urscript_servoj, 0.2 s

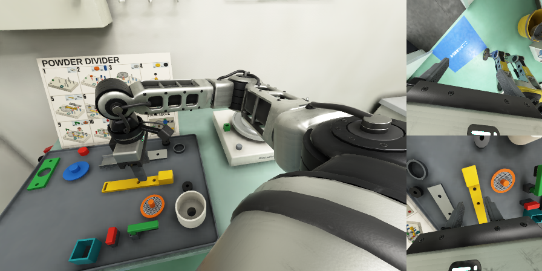R joints 73 41 -73 114 -100 100 19, 394 -144 67, 0 0 -100, -77 63 0, 48. L joints 73 117 -53 128 -71 101 -165, 215 440 197, 0 0 -100, 0 -100 0, 110. Torso joints 442. Base. Head -47 42. Camera 97 -61 422, 51 -55 -67, -73 -68 0
servoj([1.2693, 0.7190, -1.2805, 1.9835, -1.7428, 1.7415, 0.3342]) # right
rq_move(145) # right
servoj([1.2665, 2.0397, -0.9327, 2.2273, -1.2370, 1.7695, -2.8766]) # left
rq_move(0) # left
set_torso([0.442])
set_base([0.000, 0.000, 0.0000])
set_head([-0.8227, 0.7320])

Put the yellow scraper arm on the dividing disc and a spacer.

servoj([1.2537, 0.7146, -1.2928, 1.9794, -1.7638, 1.7265, 0.3258]) # right
set_base([0.000, 0.000, 0.0003])
